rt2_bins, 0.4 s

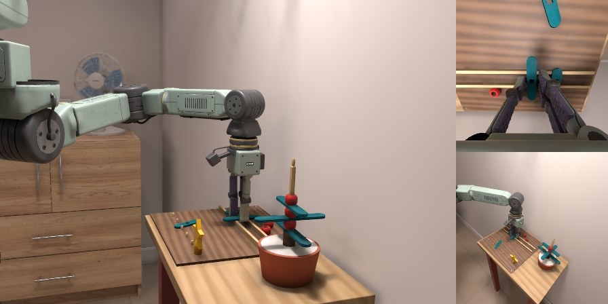R 677 4 31, 0 0 -100, -8 100 0, 25. Base. Camera 392 -959 353, 25 95 -18, 97 -25 3

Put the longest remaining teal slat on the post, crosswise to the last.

0 128 128 128 129 129 128 228 128 128 128
